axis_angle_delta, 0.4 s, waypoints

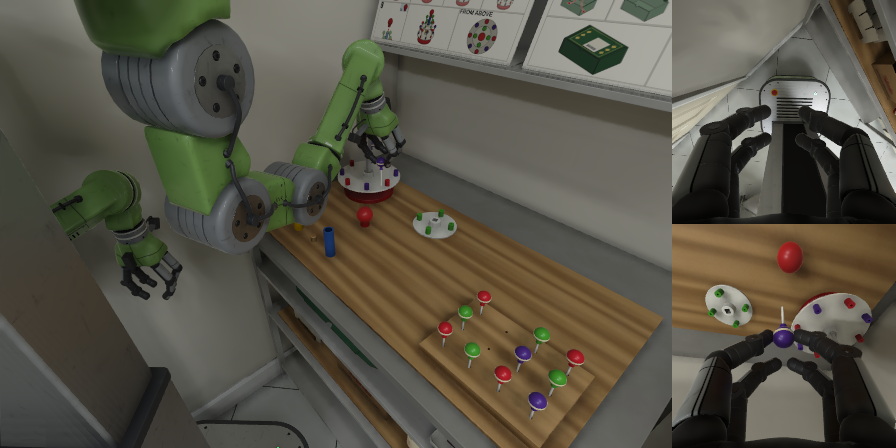R 530 -441 187, 26 -21 -94, 61 79 -1, 19, tips 18 -17 147, 18 17 147, -18 11 145, -18 -11 145. L 241 70 25, 0 0 -100, 0 -100 0, 29, tips 18 23 147, 18 -22 146, -18 -22 146, -18 22 146. Base. Camera -320 -386 619, 80 7 -60, 5 -100 -6

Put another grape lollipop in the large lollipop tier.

right position: 5.6 3.7 -1.8; rotation: -0.02 -0.07 1.00 5.2; gripper: 0.4; thumb: 0.0 0.5 -0.2; index: 0.0 -0.8 -0.2; middle: 0.0 0.0 0.0; ring: 0.0 0.0 0.0
left position: -0.1 0.0 0.0; gripper: 2.9; thumb: 0.0 0.1 0.0; index: 0.0 0.0 0.1; middle: 0.0 0.0 0.1; ring: 0.0 0.0 0.1
base: 0.0 0.0 0.0
